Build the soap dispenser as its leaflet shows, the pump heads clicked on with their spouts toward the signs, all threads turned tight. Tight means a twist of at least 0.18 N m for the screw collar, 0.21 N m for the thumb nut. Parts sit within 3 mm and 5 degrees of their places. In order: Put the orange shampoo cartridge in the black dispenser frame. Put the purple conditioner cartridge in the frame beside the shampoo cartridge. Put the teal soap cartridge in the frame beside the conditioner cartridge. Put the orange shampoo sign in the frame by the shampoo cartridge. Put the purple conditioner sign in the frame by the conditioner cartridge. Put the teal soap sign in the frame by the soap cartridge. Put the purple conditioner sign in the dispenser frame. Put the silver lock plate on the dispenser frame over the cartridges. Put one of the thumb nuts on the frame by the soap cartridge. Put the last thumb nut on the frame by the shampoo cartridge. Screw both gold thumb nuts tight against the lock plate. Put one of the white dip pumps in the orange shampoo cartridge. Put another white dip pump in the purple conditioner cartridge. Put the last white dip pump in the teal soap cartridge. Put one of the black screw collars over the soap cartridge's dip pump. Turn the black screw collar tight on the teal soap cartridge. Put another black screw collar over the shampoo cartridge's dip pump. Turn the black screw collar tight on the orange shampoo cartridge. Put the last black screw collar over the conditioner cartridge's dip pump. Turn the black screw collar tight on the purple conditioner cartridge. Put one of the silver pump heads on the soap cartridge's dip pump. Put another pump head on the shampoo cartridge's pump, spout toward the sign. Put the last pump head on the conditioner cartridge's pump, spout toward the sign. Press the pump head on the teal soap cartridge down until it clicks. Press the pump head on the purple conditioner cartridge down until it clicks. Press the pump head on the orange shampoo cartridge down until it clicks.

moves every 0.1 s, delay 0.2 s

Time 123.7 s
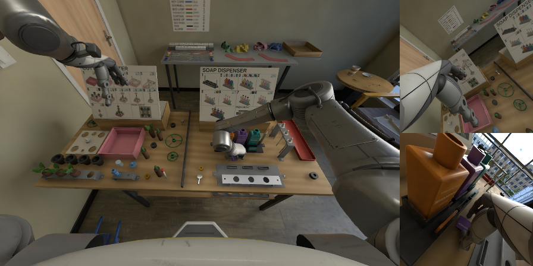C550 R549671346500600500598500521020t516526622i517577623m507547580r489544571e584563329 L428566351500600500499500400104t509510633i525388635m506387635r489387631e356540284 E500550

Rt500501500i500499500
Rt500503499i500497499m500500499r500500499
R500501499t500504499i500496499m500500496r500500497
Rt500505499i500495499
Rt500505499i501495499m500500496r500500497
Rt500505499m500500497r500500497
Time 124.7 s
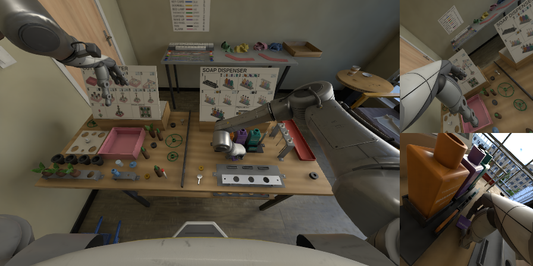C550 R549671346500600500598500521016t516528622i518574623m507547574r489544566e584563329 L428566351500600500499500400104t509510633i525388635m506387635r489387631e356540284 E500550

hold
R501495499
R501487499
R500478499t500505499i500495499m500501499r500500499
R500470499t500506499m500501498r500501498
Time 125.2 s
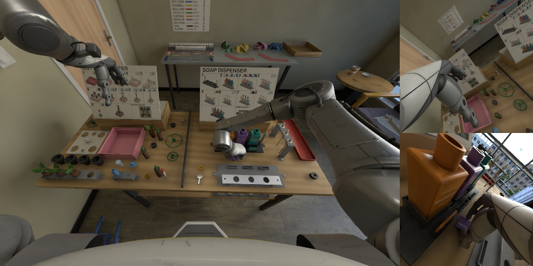C550 R549670345500600500598500521016t516528622i518574623m507547572r489545564e585563329 L428566351500600500499500400104t509510633i525388635m506387635r489387631e356540284 E500550

R501460499t501507499i501493498
R502451500500501500500t500507499m500501497r500501498
R503446504500506500500t500507498r500501498
R505448509500513500500
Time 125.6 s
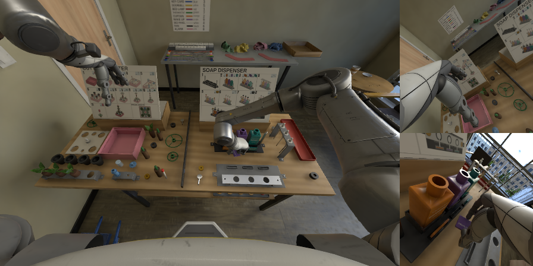C550 R549655345499600500598501520016t516529622i517574624m507548570r489546563e588554329 L428566351500600500499500400104t509510633i525388635m506387635r489387631e356540283 E500550

R509455518499524500500
R513463527499534500500
R515474533500541500500
R516484533500542500500
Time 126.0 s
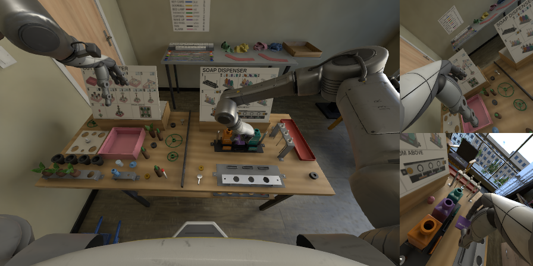C550 R551634352499600500600501495016t516529622i518574624m507549568r489546561e592541328 L428566351500600500499500400104t509510633i525388635m506387635r489387631e356540284 E500550

R515494529500538500500
R512502524500531500500
R508510513500518500500
R503512503
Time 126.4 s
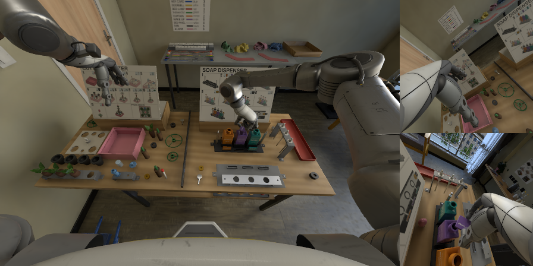C550 R557629365500600500581500441016t516529622i518574624m507549568r489546561e592543328 L428566351500600500499500400104t509510633i525388635m506387635r489387631e356540283 E500550

R501509499
hold
hold
hold
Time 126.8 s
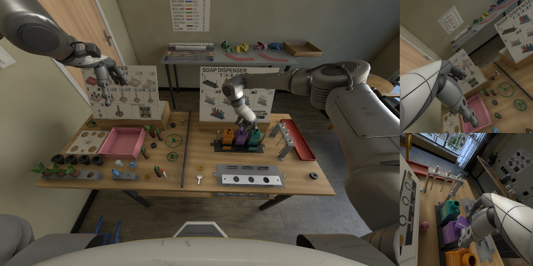C550 R558633367500600500574500433016t516529622i518574624m507549568r489546561e590548328 L428566351500600500499500400104t509510633i525388635m506387635r489387631e356540283 E500550

R500502498
R500505498
R500507498
R500506498
hold
